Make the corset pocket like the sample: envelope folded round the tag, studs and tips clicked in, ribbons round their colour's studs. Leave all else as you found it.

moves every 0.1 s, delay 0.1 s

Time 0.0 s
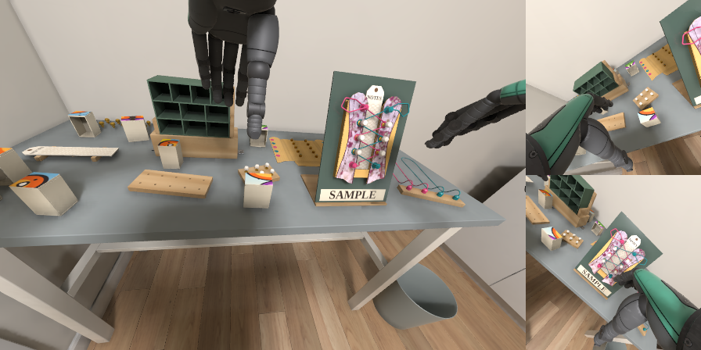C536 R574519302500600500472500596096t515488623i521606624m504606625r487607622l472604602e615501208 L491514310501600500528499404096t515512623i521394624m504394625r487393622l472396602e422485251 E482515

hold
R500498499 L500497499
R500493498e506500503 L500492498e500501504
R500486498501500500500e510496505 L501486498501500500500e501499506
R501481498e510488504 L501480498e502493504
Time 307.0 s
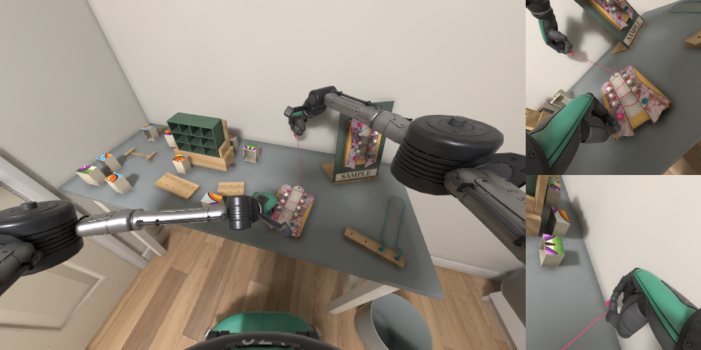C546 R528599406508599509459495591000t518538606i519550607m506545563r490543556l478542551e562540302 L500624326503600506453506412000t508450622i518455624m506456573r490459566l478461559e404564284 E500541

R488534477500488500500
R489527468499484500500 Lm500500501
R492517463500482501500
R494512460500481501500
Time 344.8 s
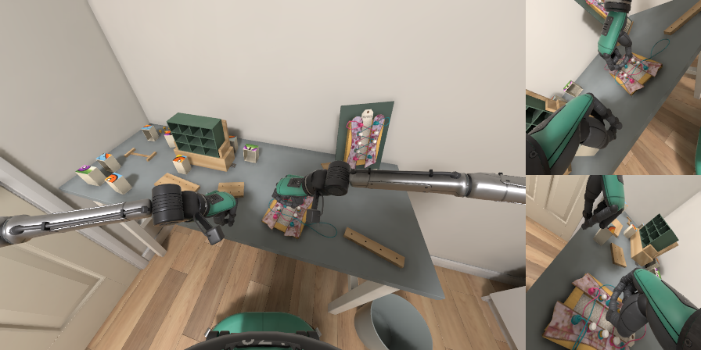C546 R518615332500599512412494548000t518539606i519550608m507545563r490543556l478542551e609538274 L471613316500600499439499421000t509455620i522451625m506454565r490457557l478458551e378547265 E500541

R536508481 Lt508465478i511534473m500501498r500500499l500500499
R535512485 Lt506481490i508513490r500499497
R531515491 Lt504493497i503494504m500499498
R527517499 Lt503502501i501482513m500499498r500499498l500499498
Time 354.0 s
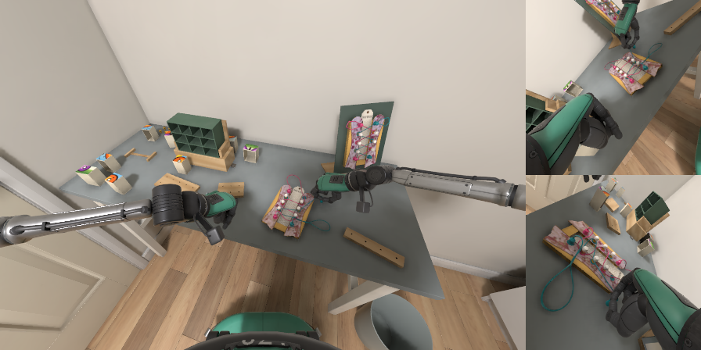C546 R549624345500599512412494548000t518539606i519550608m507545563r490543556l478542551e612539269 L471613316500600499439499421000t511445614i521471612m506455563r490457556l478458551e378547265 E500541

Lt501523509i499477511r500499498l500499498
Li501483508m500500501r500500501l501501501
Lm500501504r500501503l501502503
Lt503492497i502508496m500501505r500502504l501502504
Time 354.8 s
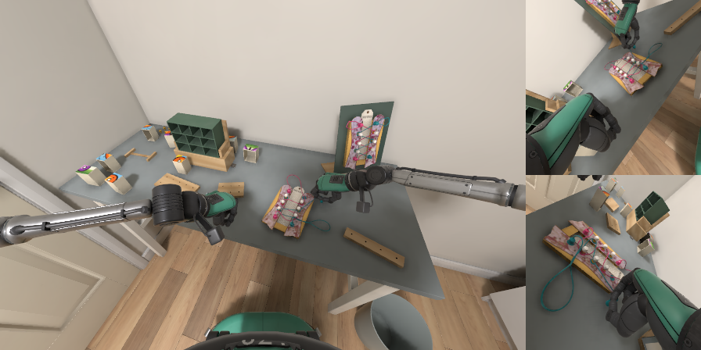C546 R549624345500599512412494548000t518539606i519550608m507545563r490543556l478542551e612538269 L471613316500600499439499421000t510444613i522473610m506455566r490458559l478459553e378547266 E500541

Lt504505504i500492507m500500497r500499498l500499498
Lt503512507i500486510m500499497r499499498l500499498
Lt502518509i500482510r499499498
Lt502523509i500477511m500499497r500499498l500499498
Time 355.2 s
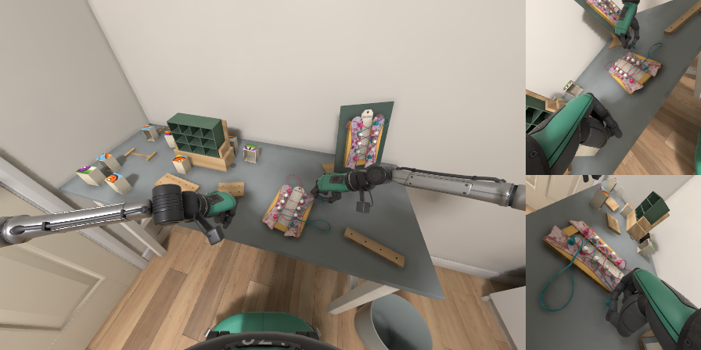C546 R549624345500599512412494548000t518539606i519550608m507545563r490543556l478542551e612538269 L471613316500600499439499421000t511449616i519467615m506454562r490457555l478458550e378547266 E500541

Lt501518506m500501501r500500501l501500501
Lm500502504r500501503l501501503
Lt502492497i501508496m500502506r500502504l501502504
Lt504471487i504528484
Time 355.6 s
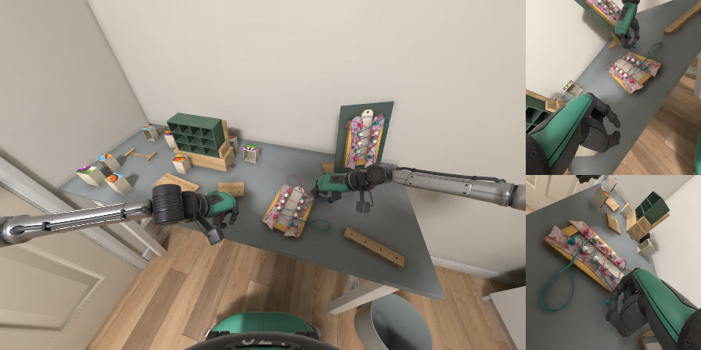C546 R549624345500599512412494548000t518539606i519550608m507545563r490543556l478542551e612538269 L471613316500600499439499421001t512468623i521448624m506455564r490457557l478458551e378547266 E500541

R498496502 Lt508460475i506537472m500500501
R494486506 Lt508468480i507529478m500499498r500499498l500499499
R489477510 Lt506488494i504507495m500500497l500499498
R485474511 Lt504502503i501493506m500500497r500499497
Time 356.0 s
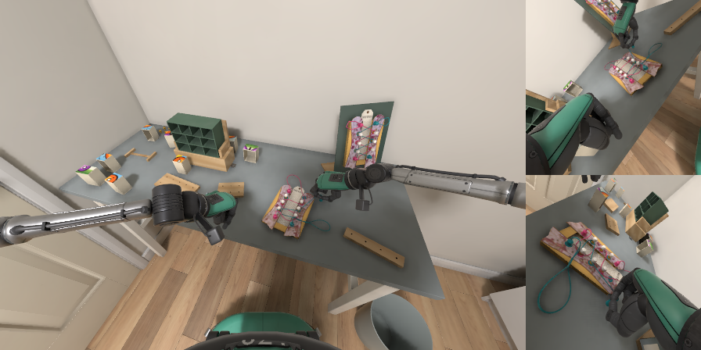C546 R547620347500599512412494548000t518539606i519550608m507545563r490543556l478542551e612537270 L471613316500600499439499421000t511443611i522475609m506455565r490458558l478459552e378547266 E500541

R481475512 Lt503509506i500487509m500500497l500499498
R476479512 Lt502516508i500484510r500499498l500499498
R470484511e485491520 Lt501522509i500479511m500499497r500499498
R464491509e481491523 Lt501520507i501482508m500500499r500499499
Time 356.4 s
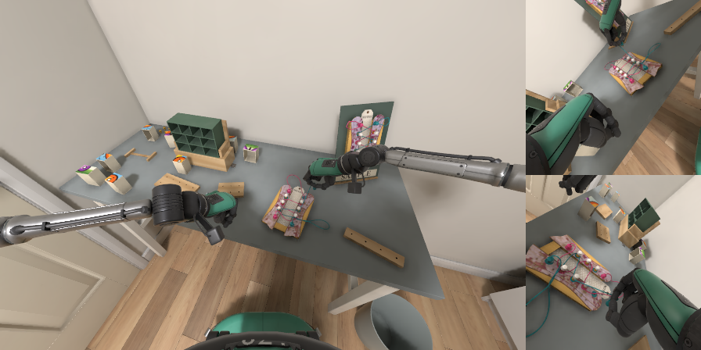C546 R538610352500599512412494547000t518539606i519550608m507545563r490543556l478542551e607534276 L471613316500600499439499421000t511451617i520462618m506455562r490457555l478457550e378547266 E500541

R459496505 Li500488505m500501503r500501502l501501502
R457499497 Lt502504501i501498501m500502505r500502504l501502504
R458501490 Lt503479491i504521489m500501505r500502504l501502504
R459505486 Lt506463480i506535476m500500502
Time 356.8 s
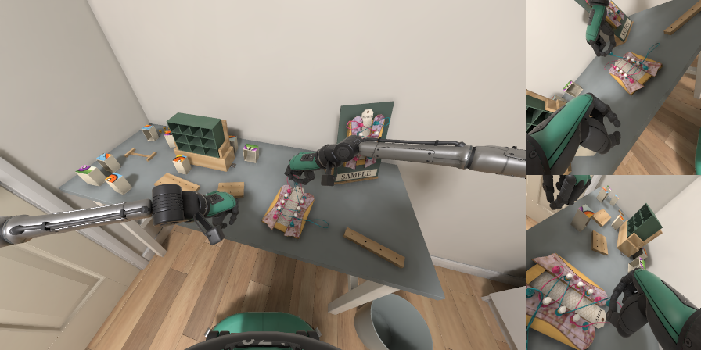C546 R521609352500599512412495548000t518539606i519550608m507545563r490543556l478542551e599531285 L471613316500600499439499421000t512465622i521450623m506456565r490458558l478459552e378547265 E500541

R461510488e478500517 Lt507465479i509532475m500499499r499499499l500499499
R465519496e476506517 Lt508477487i508519486m500500497r500499497l500499498
R471525504e473513517 Lt504500501i502494505m500500497
R478527511e474516514 Lt503509505i500487510m500499497r500499498l500499498
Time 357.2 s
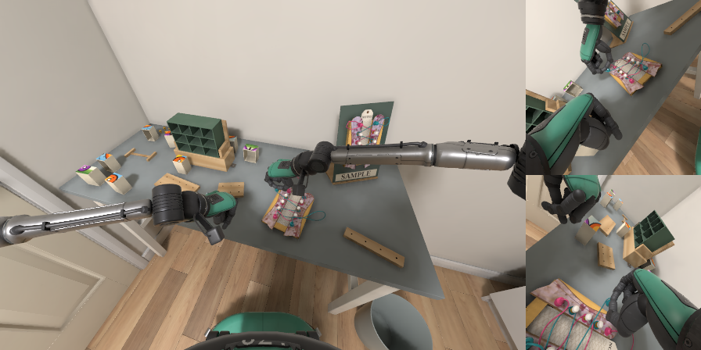C546 R505615349501599511412495548000t518539606i519550608m507545563r490543556l478542551e589534292 L471613316500600499439499421000t510444612i522474609m506455564r490458557l478459552e378547266 E500541

R489521518 Lt502515507i500483511m500499497r500499498l500499498
R503513524 Lt502522509i501478512m500499497r499499498
R514505528 Lt501520507i501482508m501500500
R519501530 Li500488505m500501503r500501502l501501502
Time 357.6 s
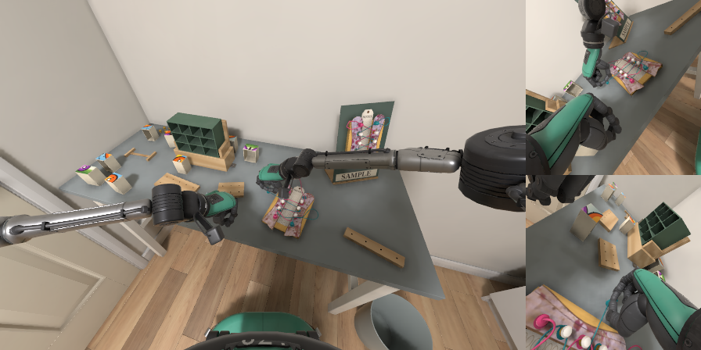C546 R503623358501599511412495548000t518539606i519550608m507545563r490543556l478542551e582539295 L471613316500600499439499421000t510459620i521455622m506454560r490457555l478458550e379547265 E500541

R518501526 Lt502501501i500501500m500502505r500501504l501501504
R510500515 Lt503478492i503522489m500502505r500501504l501501504
Lt506462480i505536475m500501502l500501502
Lt507465478i509532474m500499499r500500499l500500499
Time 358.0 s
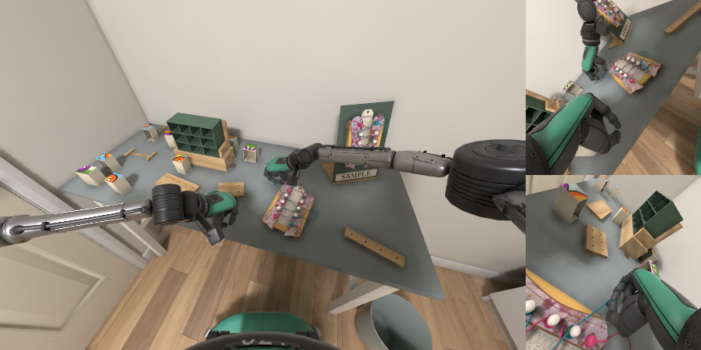C546 R508623367500599511412494547000t518539606i519550608m507545563r490543556l478542551e581543295 L471613316500600499439499421000t511461621i518455622m507456566r490458559l478459553e378547265 E500541

R500500499 Lt508475486i508522484m500500497r500499497l500499498
Lt504499500i501495504m500500497
Lt503509505i500487510m500499497r500499498l500499498
Lt503515507i500482512m500499497r500499498l500499498
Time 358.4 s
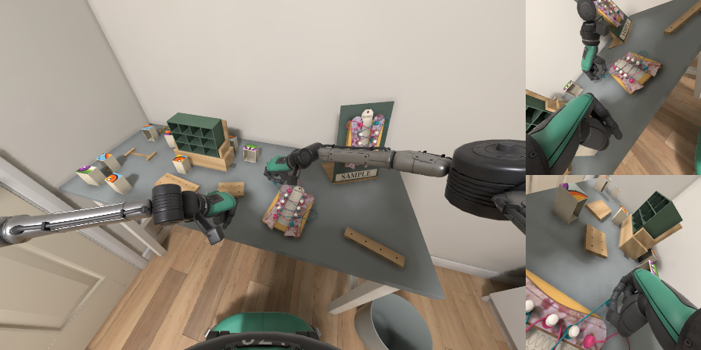C546 R508623367500599512412494548000t518539606i519550608m507545563r490543556l478542551e582543295 L471613316500600499439499421000t510445613i521471612m506455563r490457556l478458552e378547265 E500541

Lt502522509i501478512m500499497r500499498
Lt501520507i501482508m500500499
Lm500501503r500501502l501501502
Lt502498500i500504499m500502506r500502504l501502503
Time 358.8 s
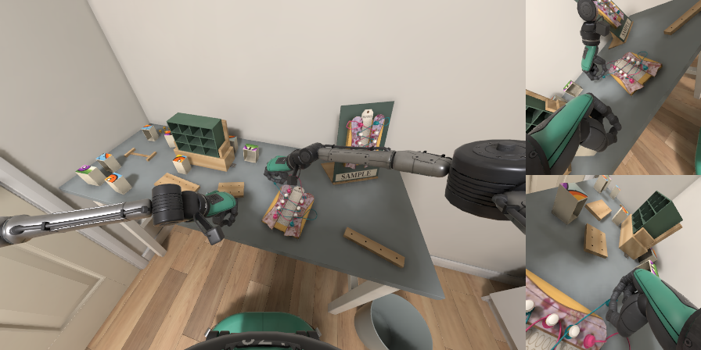C546 R508623366500599512412495548000t518539606i519550608m507545563r490543556l478542551e582543295 L471613316500600499439499421000t512466622i521449624m506454560r490456555l478457550e378547265 E500541

Lt504475490i504525486r500502504l501502503
Lt507461478i507537472m500500502r500500501
Lt507467481i508530476m500499498r500499498l500499499
Lt507481490i506515489m500500497l500499498
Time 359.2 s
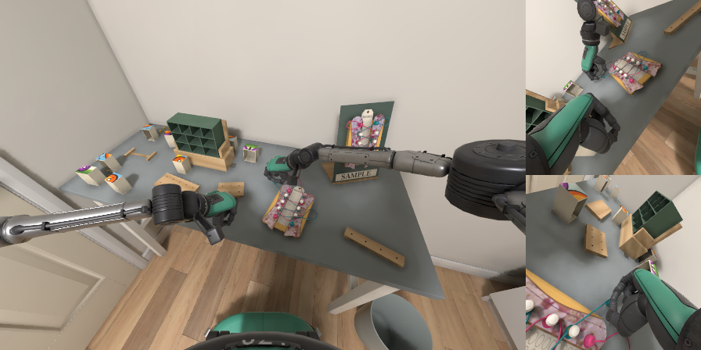C546 R508623366500599512412495548000t518539606i519550608m507545563r490543556l478542551e582543295 L471613316500600499439499421000t510447614i521471611m506456566r490458558l478460553e378547265 E500541

Lt504502502i500493507m500500497r500499498l500499498
Lt503509505i500486511m500499497r500499498l500499498
Lt503515507i500483511m500499497r499499498l500499498
Lt502522509i500478511m500499497r499499498l500499498
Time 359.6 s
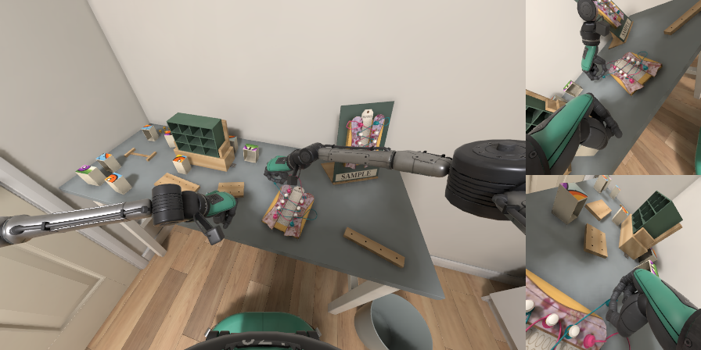C546 R508623366500599512412495548000t518539606i519550608m507545563r490543556l478542551e582543295 L471613316500600499439499421000t511448615i519467616m506455562r490457555l478458550e378547265 E500541

Lt501519507i501482508m500500501r499500500l500500501
Li500488504m500501504r500501503l501501503
Lt502497499i500504498m500502506r500502504l501502504
Lt504475489i504525486r500501504
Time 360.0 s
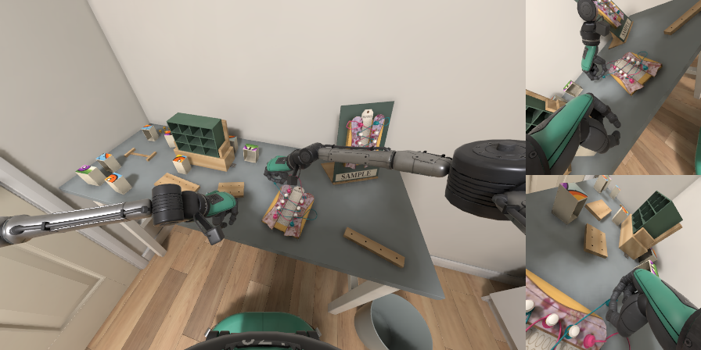C546 R508623366500599512412495548000t518539606i519550608m507545563r490543556l478542551e582543295 L471613316500600499439499421001t512468623i521448625m506455563r490457557l478458551e378547265 E500541

Lt507461478i507537473r500500501
Lt507467481i508530477m500499498r500499498l500499498
Lt507482491i505513490m500500497
Lt504502502i501493506m500500497r500499498
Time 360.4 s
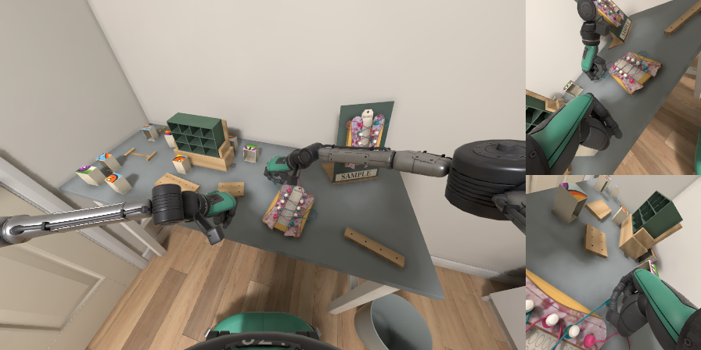C546 R508623366500599512412495548000t518539606i519550608m507545563r490543556l478542551e582543295 L471613316500600499439499421000t510444612i522474609m506455565r490457557l478459552e378547265 E500541

Lt503509505i500487510m500500497r500499498l500499498
Lt503515507i500483511r500499498
Lt502522509i500478511m500499497r500499498l500499498
Lt501519507i501482508m500499500r500501500l501500500
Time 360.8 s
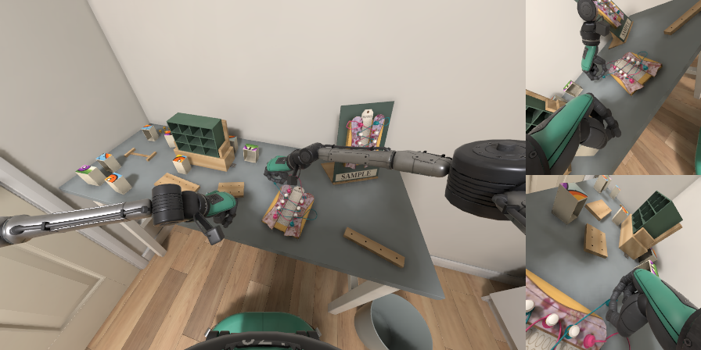C546 R508623366500599512412495548000t518539606i519550608m507545563r490543556l478542551e582543295 L471613316500600499439499421000t511453618i520462619m506455562r490456555l477458550e378547265 E500541

Li500488504m500501503r500501502l501501503
Lt502503500i500499500m500501505r500502504l501502504
Lt504479492i503520490m500501505r500501504l501502504
Lt506463481i506535477m500500502r500501502l501501502
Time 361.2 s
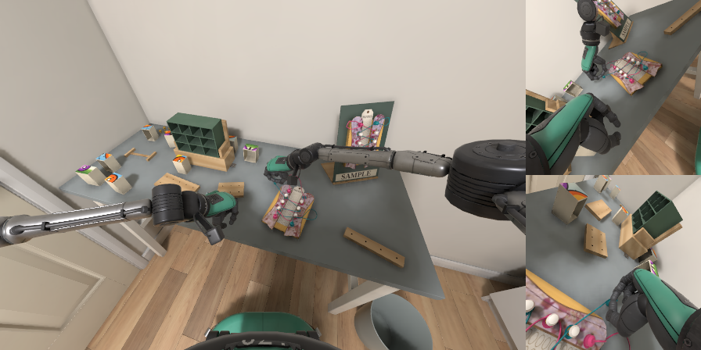C546 R508623366500599512412495548000t518539606i519550608m507545563r490543556l478542551e582543295 L471613316500600499439499421000t512466622i520450624m506456565r490458558l478459552e378547265 E500541

Lt507463477i510534473m500500499r500500499l500499499
Lt507470482i509526480m500500497r500499497l500499498
Lt505494498i503500500l500499498
Lt503505504i499491507m500499497r500499498l500499498
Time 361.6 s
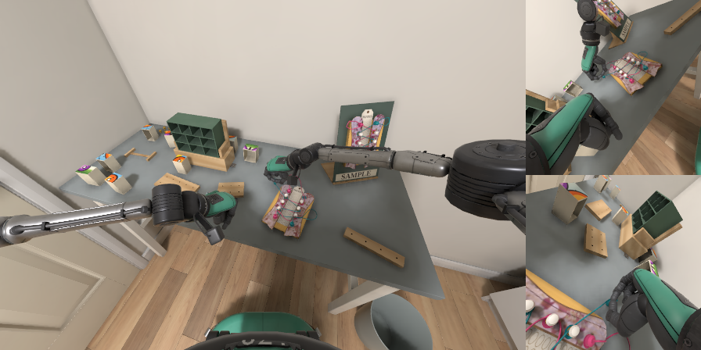C546 R508623366500599512412495548000t518539606i519550608m507545563r490543556l478542551e582543295 L471613316500600499439499421000t510444611i522475609m506455564r490457557l478459552e378547265 E500541

Lt503512507i500485511r500499498l500499498
Lt502519509i500481511m500499497r500499498l500499498
Lt502522509i500477511m500499497r500499498
Lt501517506m500501501r500500501l501501501
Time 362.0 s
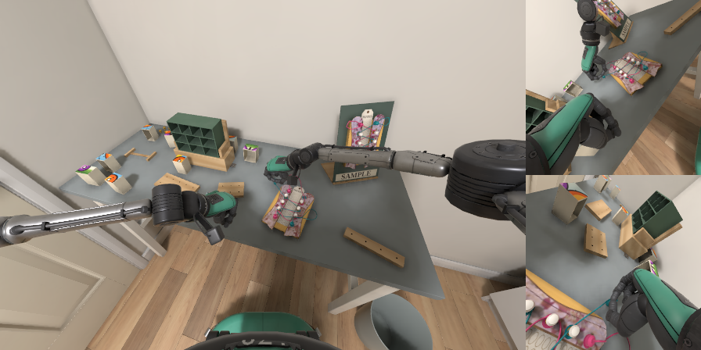C546 R508623366500599512412495548000t518539606i519550608m507545563r490543556l478542551e582543295 L471613316500600499439499421000t510454619i520460619m506454561r490456555l478457549e378547265 E500541

Lm500502504r500501503l501501503
Lt502497499i501504499m500502506r500502504l501502504
Lt504476490i503524488m500501505r500502503l501501503
Lt507462478i506537474m500500502r500501501
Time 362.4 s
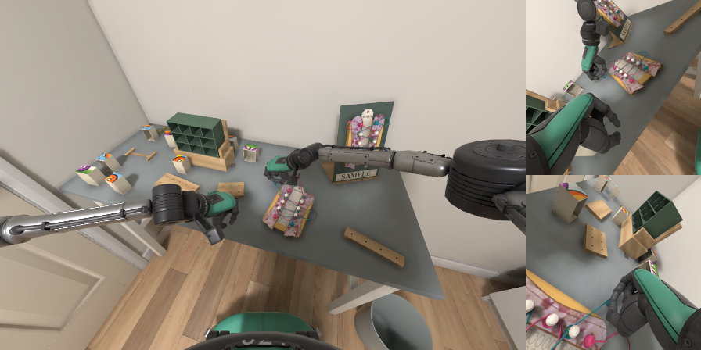C546 R508623366500599512412495548000t518539606i519550608m507545563r490543556l478542551e582543295 L471613316500600499439499421000t512464622i521451623m506456565r490458558l478459553e378547265 E500541

Lt507466479i508531475m500499498r500499498l500499499
Lt508479488i507517487m500500497r500499497l500499498
Lt504501502i501494506m500500497
Lt503509505i500487510m500500497r499499498l500499498
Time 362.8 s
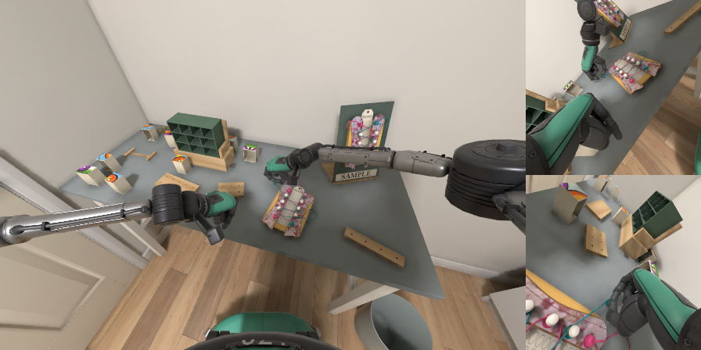C546 R508623366500599512412495548000t518539606i519550608m507545563r490543556l478542551e582543295 L471613316500600499439499421000t510445612i522473610m506455565r490458557l478459552e378547265 E500541

Lt503515507i500483511r499499498
Lt502522508i501478511m500499497r500499498l500499498
Lt501519507i501482508m500500499r500499500l500500499
Lm500501503r500501502l501501502
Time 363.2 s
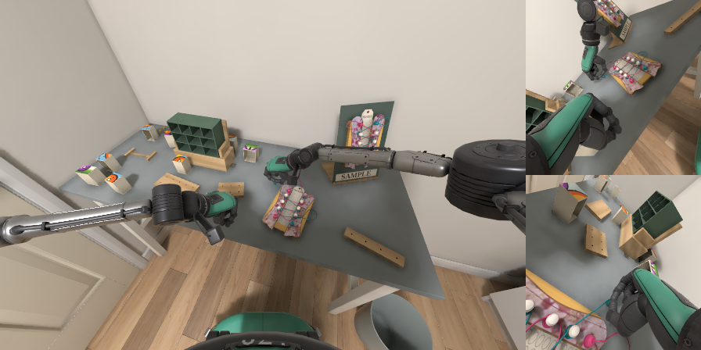C546 R508623366500599512412495548000t518539606i519550608m507545563r490543556l478542551e582543295 L471613316500600499439499421000t510458619i521455622m506454561r490457554l478457550e378547265 E500541

Lt502500500i500502499m500501505r500502504l501502504
Lt504477491i504524488m500501505r500502504
Lt506462479i506537474m500500502r500500502
Lt506466480i508531476m500499498r500499498l500499499
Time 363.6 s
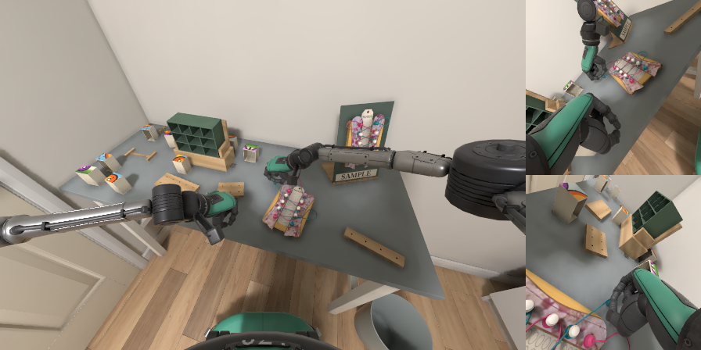C546 R508623366500599512412495548000t518539606i519550608m507545563r490543556l478542551e582543295 L471613316500600499439499421000t511461621i518456622m506456566r490459559l478459553e378547265 E500541

Lt508477488i507519486m500500497l500499498
Lt504501501i501494505m500500497
Lt503509505i500486510m500500497r500499498l500499498
Lt503515507i500482511r500499498l500499498
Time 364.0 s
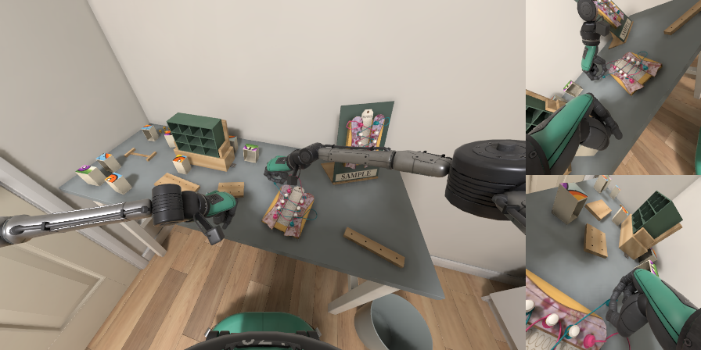C546 R508623366500599512412495548000t518539606i519550608m507545563r490543556l478542551e582543295 L471613316500600499439499421000t510445613i521471612m506455563r490457557l478458551e378547265 E500541

Lt502522509i500478512m500499497r500499498
Lt501519507i501482509m500499500
Li500488505m500501503r500501502l501501502
Lt502500500i500502499m500502505r500502504l501502504
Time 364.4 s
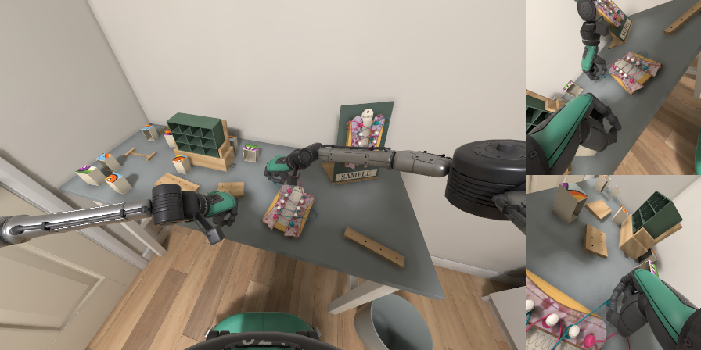C546 R508623366500599512412495548000t518539606i519550608m507545563r490543556l478542551e582543295 L471613316500600499439499421000t511465622i521449625m506454561r490456555l478458550e378547265 E500541

Lt504477491i504524487m500501505r500501504
Lt506462479i506537473m500500502
Lt507466479i509531475m500499498r499499498l500499499
Lt508478488i507519486l500499498
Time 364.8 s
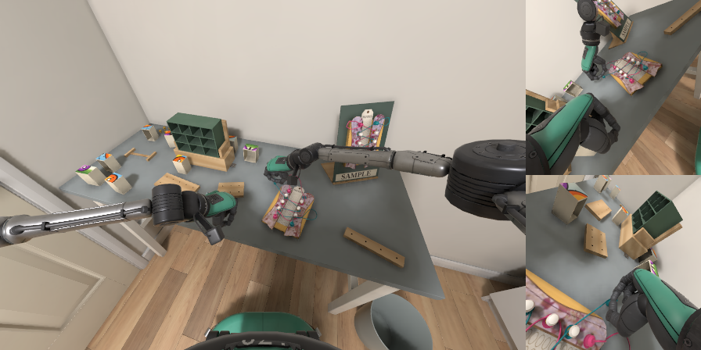C546 R508623366500599512412495548000t518539606i519550608m507545563r490543556l478542551e582543295 L471613316500600499439499421000t510448615i521471613m506456566r490458559l478460553e378547265 E500541

Lt504501501i501493506m500500497
Lt503509506i500486511m500499497r500499498l500499498
L501500500t503515507i500482511m500499497r500499498l500499498
L508500503500499500500t502522509i500478512m500499497r500499498
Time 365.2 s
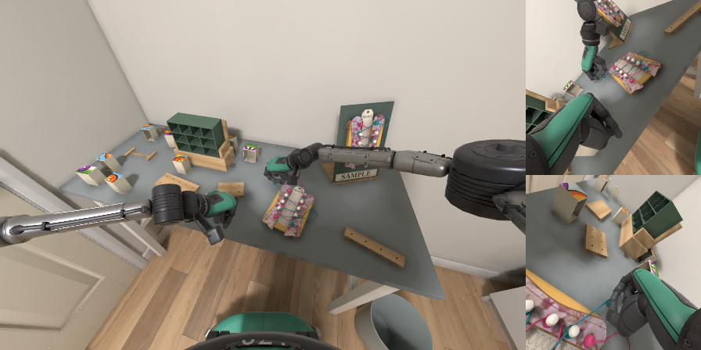C546 R508623366500599512412495548000t518539606i519550608m507545563r490543556l478542551e582543295 L471613316500600499439499421000t511447615i519468615m506454562r490457556l478458551e378547266 E500541

R501499500 L519500507501497499500t501520506i501482508m500501500r500500499
R508494501 L535501512502494498500m500502503r500501502l501501502
R516487503 L548503517503492498500t502502501i500500499m500502506r500502504l501502504e538522537
R521482503 L553506518503491499500t503479492i503522488m500501505r500501504e545523538
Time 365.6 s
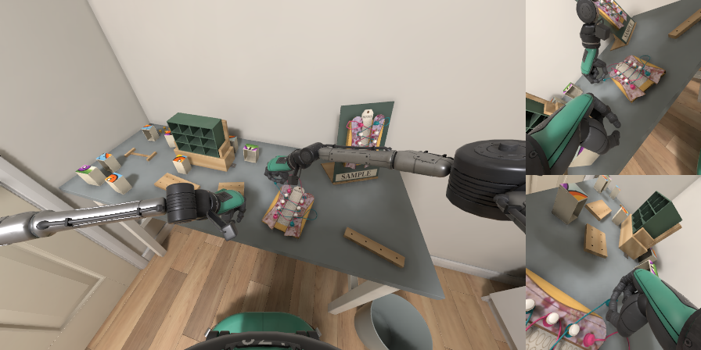C546 R510621367500599512412495548000t518539606i519550608m507545563r490543556l478542551e584542294 L481614319501600500444501417002t512468622i520448625m506455563r490457556l478458551e389554276 E500541

R523481500 L549509517503491499500t506462481i506536475m500500502r500500502e546522531
R525482497 L534516511502494499500t507465479i509532475m500499498r500499499l500499499
R526483494 L517523506502497499500t508475486i508521485m500500497r500499497l500499498
R528484492e522490486 L505524502t504500500i501494505m500500497
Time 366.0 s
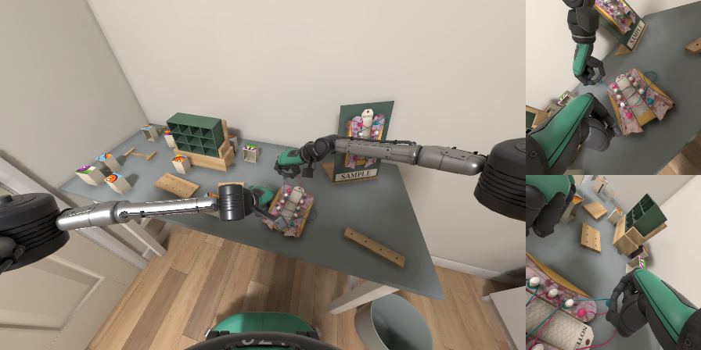C546 R520614366500599512412494548000t518539606i519550608m507545563r490543556l478542551e593539289 L499619326502600504453504412000t511444611i522475609m506455565r490457558l478459553e403562284 E500541

R531487491 L501520500t503509505i500486510m500499497r500499498l500499498
R532488491 L500512499t503515507i500482512m500499497r500499498l500499498
R533489492 L500505500t502522509i500478512m500499497r500499498l500499498
R532488493 Lt501520508i501482509m501500500l500500499
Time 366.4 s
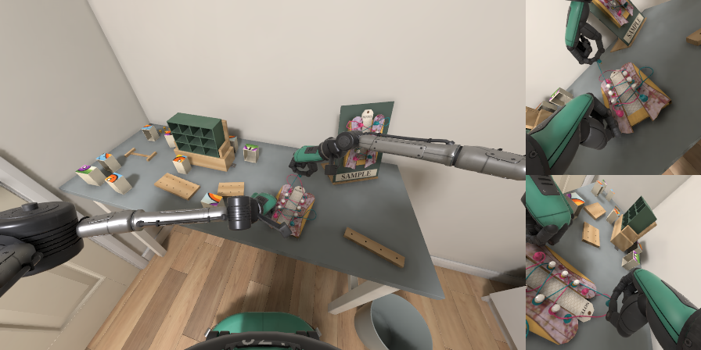C546 R533608363500599512412494547000t518539606i519550608m507545563r490543556l478542551e602536281 L500626326503600505453505412000t511451615i519464617m506454561r490456555l478458550e404565284 E500541

R531488494 Lt502505503i502495503m500501504r500501502l501501502
R530487495 Lt506486494i505513491r500502503l501502503
R529487496e513493485 Lt508474484i507526478r500501502l501501502
R529487496 Lt508477485m500501500
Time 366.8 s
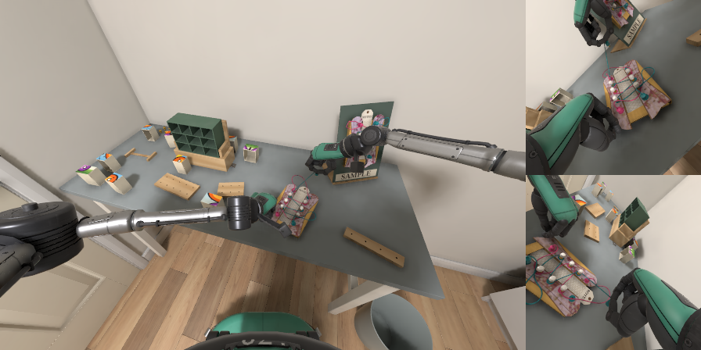C546 R547603360500599512412494547000t518539606i519550608m507545563r490543556l478542551e609534274 L500626326503600505453505412000t510450616i520465617m506455564r490458557l478459552e404565284 E500541

R529487495 Lt509481489i505515488m500500499r500499499l500499499
R529487495 Lt508488494i502506496
R529487495 Li501504497m500500499
R529486496 Lt507488494i502505495
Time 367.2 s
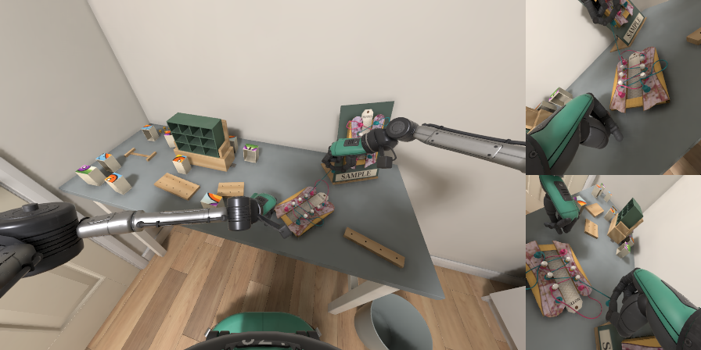C546 R559597358500599513412494547000t518539606i519550608m507545563r490543556l478542551e614533267 L500626326503600505453505412000t512441612i522477609m506454564r490457556l478458551e404565284 E500541

R529487496 Lt506489493
R528487495499500500500 Lt505494496i502502498m500500498r499499498l500499499
R528487495 Lt504500501i501496504m500499497l500499498
R519490497 Lt502507505i499490508r500499498
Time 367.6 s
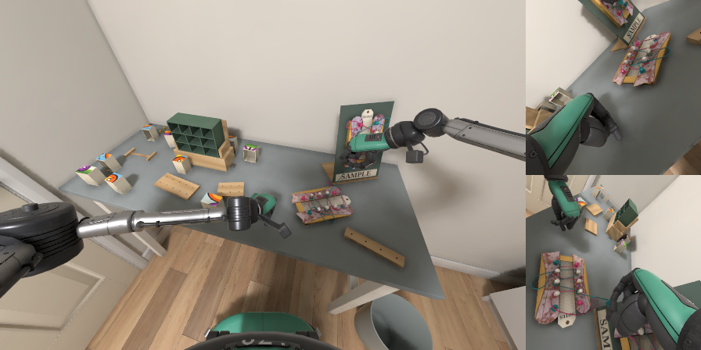C546 R571592356500599512412494547000t518539606i519550608m507545563r490543556l478542551e617532262 L500626326503600505453505412000t512441611i522476609m506453564r490456555l478458550e404565284 E500541

R508496499 Lt502514507i499485510r500499498l500499498
Lt502519507i499481511m500499498r500499498
R499500500 Lt502523508i499477512m500501498l500499500
Lm500503501r500501502l501502503
